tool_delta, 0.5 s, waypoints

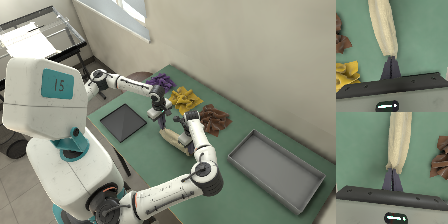R 47 962 559, 0 100 0, 73 0 68, 3. L -101 962 718, 0 100 0, -73 1 -68, 3. Base. Camera 1025, -6 76 65, 100 7 0

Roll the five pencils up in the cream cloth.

R500496498500500500497 L500503497500500500497 B500500500
